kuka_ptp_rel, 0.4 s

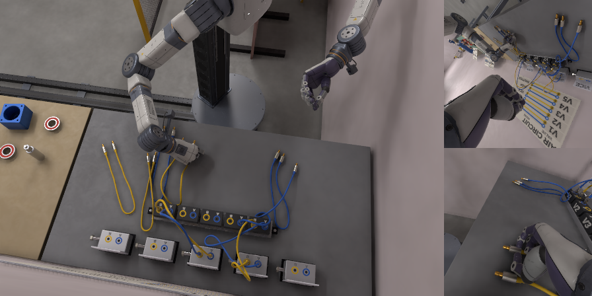R joints -38 35 55 104 88 -88 -38, 246 -510 -1, -14 31 -94, 96 28 -5, 0, tips 17 35 105, 21 58 107, 7 43 69, -9 40 61, -21 40 55. L joints 101 10 -99 86 -22 18 5, 539 -250 332, 54 -84 4, 72 48 50, 0, tips 14 -46 122, 22 -51 126, 4 -49 125, -13 -51 122, -28 -53 109. Torso joints 708. Base. Camera 658 -797 1184, -26 29 -92, 76 65 -1

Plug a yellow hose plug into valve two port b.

R: PTP_REL {A1 -0.22, A2 0.61, A3 1.12, A4 0.97, A5 0.69, A6 -0.89, A7 1.36}
R: GRIP(0.0)
R: SET_thumb({thumb_x -0.1, thumb_y -4.7, thumb_z 2.2})
R: SET_index({index_x -1.1, index_y 4.1, index_z 2.4})
R: SET_middle({middle_x 0.0, middle_y 0.1, middle_z -4.7})
R: SET_ring({ring_x 0.1, ring_y 0.8, ring_z -3.5})
R: SET_little({little_x -1.0, little_y 1.1, little_z -2.9})
L: PTP_REL {A1 0.00, A2 -0.05, A3 -0.01, A4 -0.05, A5 0.00, A6 0.00, A7 0.01}
L: GRIP(0.5)
